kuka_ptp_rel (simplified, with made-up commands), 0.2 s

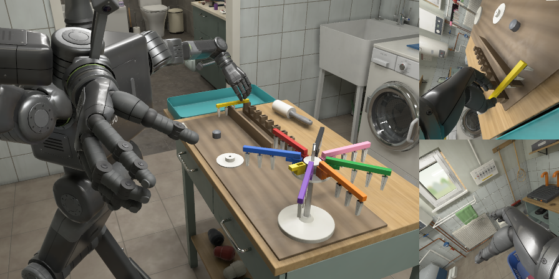R joints 5 125 17 137 -125 80 -10, 419 -376 508, 91 4 -42, 8 -99 8, 96, tips 15 -12 123, 21 106 124, 4 106 125, -13 107 122, -28 104 102. L joints 125 118 -117 38 119 -86 -137, 71 781 92, 30 27 -91, -67 74 0, 24, tips 15 -28 125, 21 -67 126, 4 -68 125, -13 -66 122, -28 -68 110. Torso joints 379. Base. Camera 617 -690 724, -38 80 -47, 91 41 -3

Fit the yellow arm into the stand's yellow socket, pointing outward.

L: PTP_REL {A1 2.47, A2 0.22, A3 -2.08, A4 -1.32, A5 -0.18, A6 0.36, A7 -1.46}
L: GRIP(17.0)
L: SET_thumb({thumb_x -0.7, thumb_y -0.6, thumb_z 0.9})
L: SET_index({index_x 0.0, index_y 3.8, index_z 0.8})
L: SET_middle({middle_x 0.0, middle_y 3.3, middle_z 0.0})
L: SET_ring({ring_x 0.0, ring_y 4.8, ring_z 0.0})
L: SET_little({little_x -0.1, little_y 3.8, little_z -1.0})
